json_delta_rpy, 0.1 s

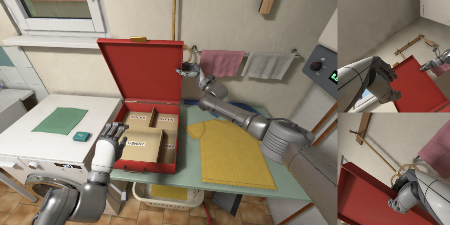R 883 35 370, 13 99 4, 95 -13 28, 8, tips 16 37 133, 24 61 135, 6 62 135, -11 63 131. L 499 207 286, 95 -8 -29, -29 2 -96, 34, tips 14 -26 134, 24 -76 136, 7 -76 135, -11 -77 131. Base. Head 6 40. Camera 138 9 708, 76 8 -65, 10 -99 0

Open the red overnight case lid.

{"right": {"position": {"x": 1.1, "y": 0.2, "z": 0.1}, "rotation": {"roll": 0.1, "pitch": 0.2, "yaw": 0.0}, "grip": 0.00}}
